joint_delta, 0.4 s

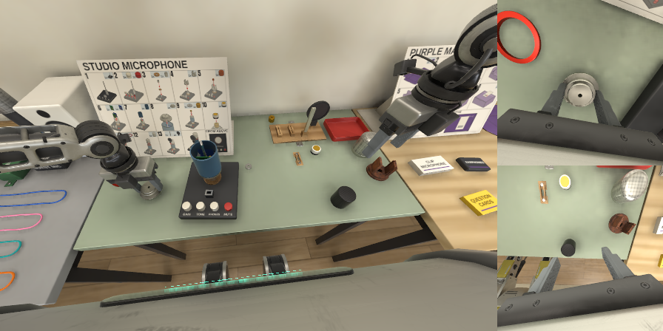R joints 100 84 -93 125 -85 95 -153, 330 -340 192, 0 0 -100, 26 -97 0, 76. L joints 89 60 -117 113 79 -65 55, 378 270 23, 0 0 -100, 0 -100 0, 51. Torso joints 373. Base. Head -6 55. Camera 112 -8 475, 57 -6 -82, -11 -99 0

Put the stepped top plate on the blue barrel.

L542508530532539444505490
